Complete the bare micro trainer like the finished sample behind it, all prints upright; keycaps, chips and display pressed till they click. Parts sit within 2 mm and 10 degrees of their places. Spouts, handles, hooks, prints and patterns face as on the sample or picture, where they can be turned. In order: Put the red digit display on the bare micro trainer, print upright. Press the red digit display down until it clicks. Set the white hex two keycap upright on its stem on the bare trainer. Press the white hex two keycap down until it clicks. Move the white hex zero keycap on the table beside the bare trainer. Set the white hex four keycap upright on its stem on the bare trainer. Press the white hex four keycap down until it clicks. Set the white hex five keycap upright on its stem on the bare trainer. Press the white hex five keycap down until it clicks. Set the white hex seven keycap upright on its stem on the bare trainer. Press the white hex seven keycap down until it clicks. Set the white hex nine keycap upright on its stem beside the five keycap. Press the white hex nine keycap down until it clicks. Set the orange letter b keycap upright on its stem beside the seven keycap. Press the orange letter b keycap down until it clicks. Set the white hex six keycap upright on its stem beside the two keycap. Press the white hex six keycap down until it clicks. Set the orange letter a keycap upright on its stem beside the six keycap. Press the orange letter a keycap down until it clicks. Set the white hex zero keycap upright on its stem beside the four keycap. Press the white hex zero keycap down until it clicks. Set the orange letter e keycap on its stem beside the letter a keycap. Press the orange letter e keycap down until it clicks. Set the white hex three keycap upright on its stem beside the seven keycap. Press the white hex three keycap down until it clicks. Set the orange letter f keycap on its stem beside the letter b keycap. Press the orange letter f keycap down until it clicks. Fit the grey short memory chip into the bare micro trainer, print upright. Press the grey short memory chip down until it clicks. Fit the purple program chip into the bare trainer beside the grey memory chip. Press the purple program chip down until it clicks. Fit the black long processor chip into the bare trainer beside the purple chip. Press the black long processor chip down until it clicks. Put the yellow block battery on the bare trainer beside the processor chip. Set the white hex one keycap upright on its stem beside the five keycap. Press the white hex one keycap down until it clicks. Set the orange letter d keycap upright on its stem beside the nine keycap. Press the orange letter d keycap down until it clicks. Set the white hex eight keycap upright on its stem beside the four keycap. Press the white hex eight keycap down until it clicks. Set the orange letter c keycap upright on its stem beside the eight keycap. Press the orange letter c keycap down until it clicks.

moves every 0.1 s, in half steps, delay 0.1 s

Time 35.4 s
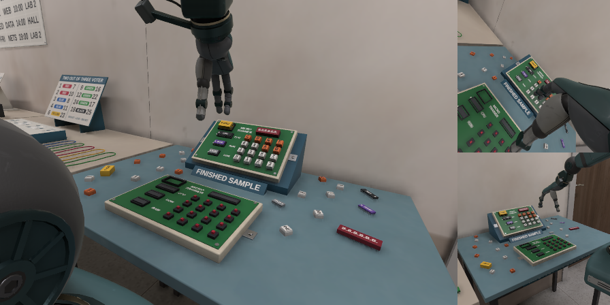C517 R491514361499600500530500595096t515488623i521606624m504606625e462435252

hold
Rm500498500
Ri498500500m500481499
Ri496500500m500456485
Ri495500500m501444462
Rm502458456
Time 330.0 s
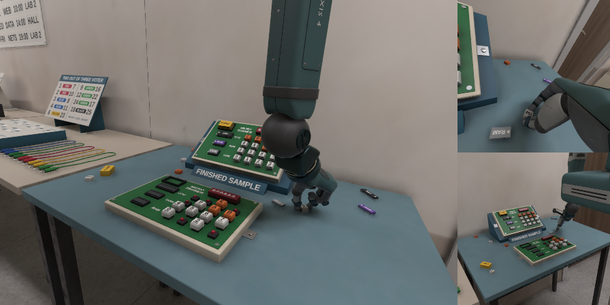C517 R546566364496591542599500511007t515531624i516560626m506544573e513431332

R497506492542532500500
R497504496529520499500
R499502497
R501502498505502498500
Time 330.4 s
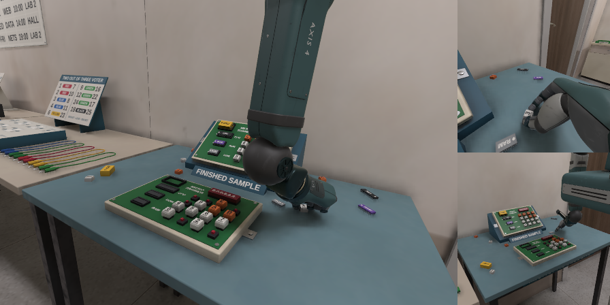C517 R545567364506576565599501490007t515530624i516560626m506544573e514440331

hold
R500500500
hold
R501500503493496501500t500501500i500499500
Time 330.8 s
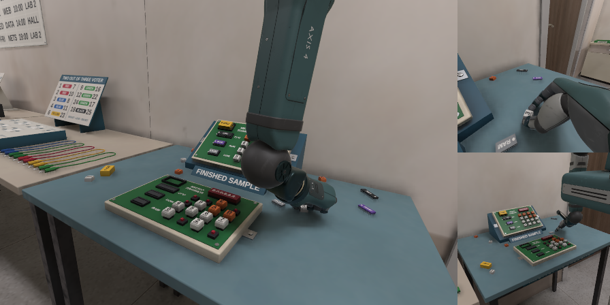C517 R545567364507575565599500489007t515530625i516560626m506544573e514441331

R501498503481488502500t500499500i500501500
R502496505467476500500t500496500i500503500
R503494508456464499500t500494500i500506500
R503494512444448493500t499491500i499510500m500500501
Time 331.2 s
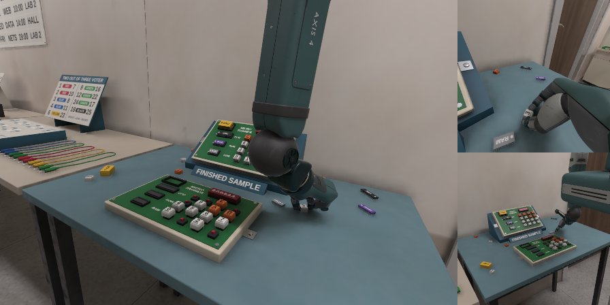C517 R545566364500585553600499501009t516529625i516562626m506544573e514437331

R502494514437432488500t499494500i499507500
R500494513435420478500t499498500
R497496512439410471500m500500501
R492498512444406460500
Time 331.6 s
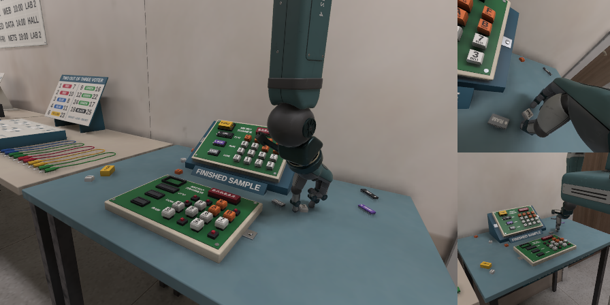C517 R546566365496599510588498548019t515522625i515569626m506544573e512428333

R489500510450406452500t500501500
R486502507459412443500
R485504504468422438500
R487506500478438440500
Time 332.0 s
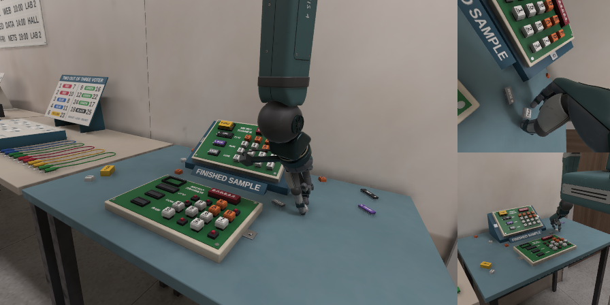C517 R545566366534593486541499591018t515523625i515570626m507544574e509428336

R489506499486454447500
R492506498490470460500
R495504497495482473500
R498502499498492486500
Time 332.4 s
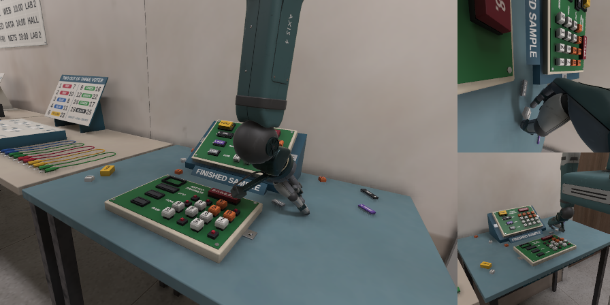C517 R544566366566575492511500599018t515524625i515570626m507544574e508435339

hold
hold
R500500500500500500500
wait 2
R500498500501504507500t500506500i500494500
R501498503502508514500
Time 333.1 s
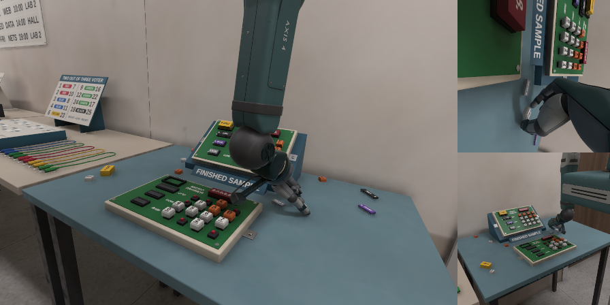C517 R544566366569572494509500600018t515524625i515570626m507544574e507437339

R501498503501508512500i500494500
R500500500t500505500i501494500
Rt500504500i501494500
R500500500500500500500t500505500i501494500
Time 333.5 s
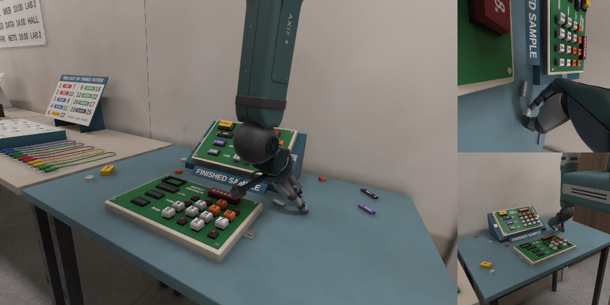C517 R544566366564576492513500599009t515530625i515563626m507544574e508435339

Rt500501499i500498499
R500500500501502503500t500501499i500498499m500500499
R502500501502506510500
R504498500504514520500
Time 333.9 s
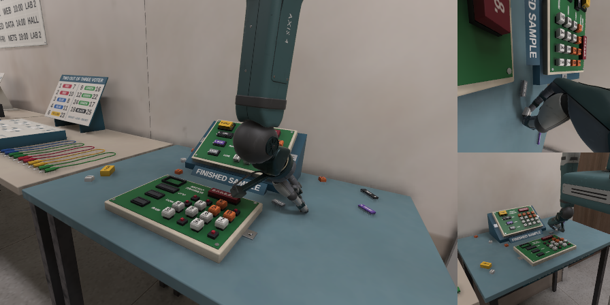C517 R544566366563577492513500599006t515531624i516560626m507544574e508435339

R508498502510530536500m500500499
R509498500514544549500
R511496501520554552500
R509498500521556548500
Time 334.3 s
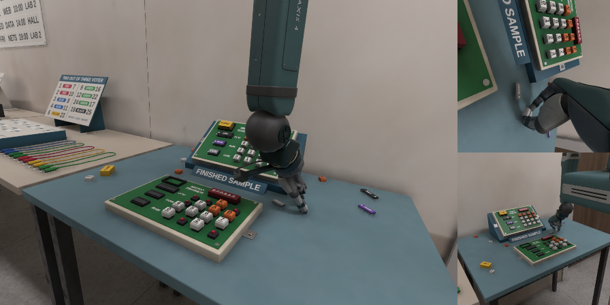C517 R544566366542590487532499595007t515531624i516560626m507544573e508430338

R507498499519546535500
R505500498514532522500
R503500499506516510500
hold
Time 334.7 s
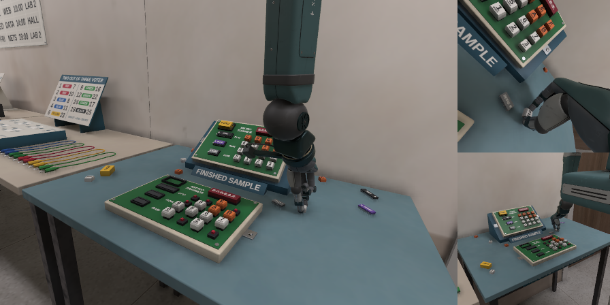C517 R545566366514598489561500579007t515530624i516560626m507544573e510427335

hold
R500502500i500499500
Rt500501500
Rt500499500i500501500
Rt500496500i500503500
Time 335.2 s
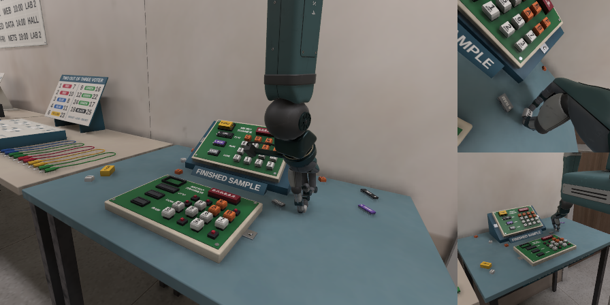C517 R545566366512599490563500578007t515530624i515560626m507544573e510427335

Rt500496500i500504500
hold
Rt500501500
R500500500t500501500i499503500
hold
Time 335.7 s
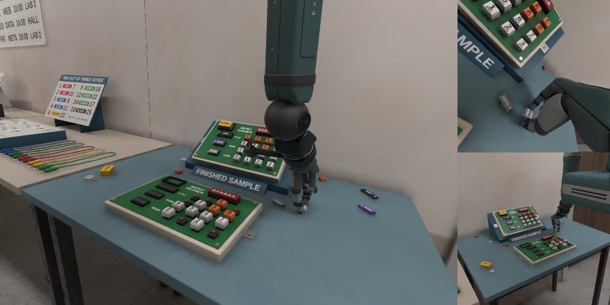C517 R545566366512599490563500578011t515527624i516563625m507544573e510427335

R498496499496492494500
R497494501492484489500
R497494501494486490500i500501500m500500501
hold
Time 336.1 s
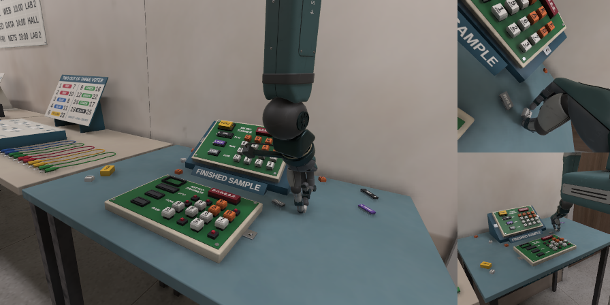C517 R545566366517598488557500582012t515528624i515565625m507544573e510427336

hold
hold
R500500500498498499500t500505500i500495500
R500500500498496499500
Rt501505500i501495500
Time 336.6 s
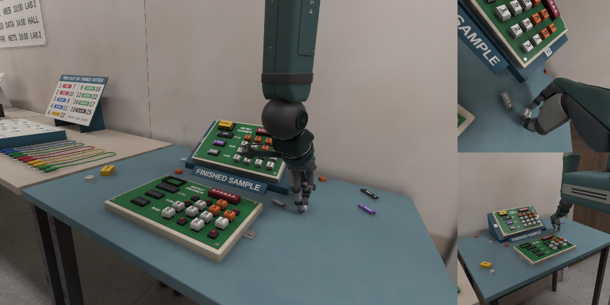C517 R545565366519597488556500583011t515528624i515565626m507544574e509427336

Rt501505500i501494500
R501500498500500500500t500504500
Rt500500499i500499499
Rt500500499
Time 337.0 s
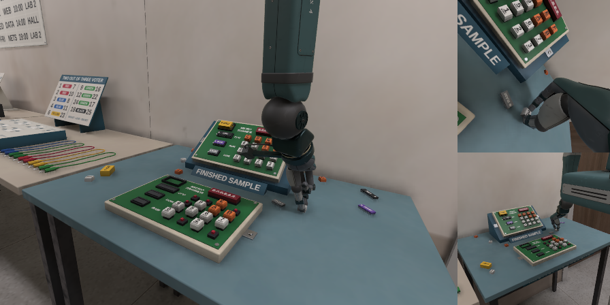C517 R545565366519597487555500584004t515533625i516560626m507544574e509426336

Rm500500499
hold
hold
R500498500
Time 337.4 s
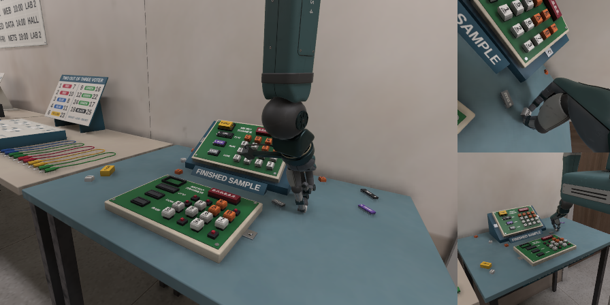C517 R545565366519597487555500584005t515532624i516560625m507544573e509427336

R500496500
R500490500
R493474497
R483454490
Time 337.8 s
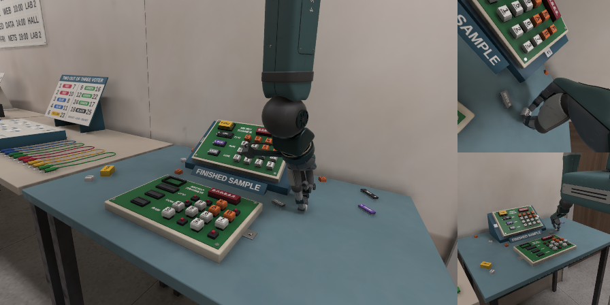C517 R545564366519597487555500584005t515532624i516560625m507544573e509426336

R461440475
R440440458
R415460442
R398484431501500503500
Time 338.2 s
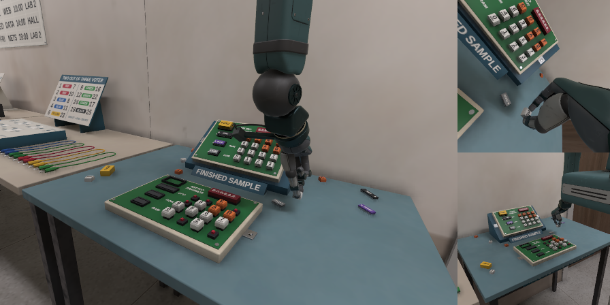C517 R538554361519597488555500584005t515532624i516560625m507544573e507414334

R390498425i500499500
R390500425501498503500
R391502426
R395502428501498503500
